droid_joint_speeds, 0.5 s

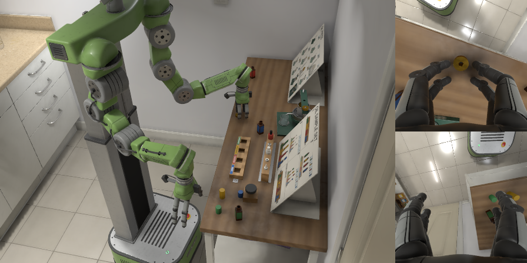R joints 20 -31 76 68 117 151 7, 413 -319 172, 0 0 -100, 0 100 0, 126, tips 18 -74 147, 18 74 147, -18 74 147, -18 -74 147. L joints 41 -2 16 87 135 127 31, 365 442 20, 0 0 -100, -45 89 0, 39, tips 18 28 146, 18 -28 147, -18 -28 146, -18 27 146. Torso joints 804. Base. Camera 878 -1136 1350, -33 68 -66, 92 39 -6

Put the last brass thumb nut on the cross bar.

[0.00, 0.00, 0.00, 0.00, 0.00, 0.00, 0.00, 0.00, 0.000, 0.000, 0.000, 0.000, 0.000, 0.000, 0.000, 0.000, 0.000, 0.000, 0.000, 0.000, 0.00, 0.01, -0.02, -0.01, 0.02, -0.03, 0.02, 0.78, 0.000, -0.016, 0.000, 0.000, 0.016, 0.001, 0.000, 0.017, 0.000, 0.000, -0.016, 0.000, 0.000, 0.000, 0.000, 0.000]
